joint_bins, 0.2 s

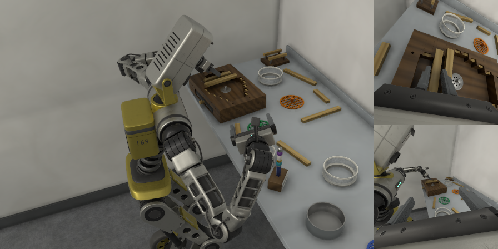R joints 24 50 39 119 -43 92 -34, 282 -271 343, 20 97 -12, 95 -16 26, 110. L joints 110 118 -104 129 -107 57 30, 362 464 102, 68 4 -73, 21 -97 14, 26. Torso joints 366. Base. Camera -77 -1284 1174, 12 79 -61, 97 -21 -8

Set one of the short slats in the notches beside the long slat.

128 129 128 128 128 128 128 255 137 125 140 127 139 145 125 61 127 128 128 128
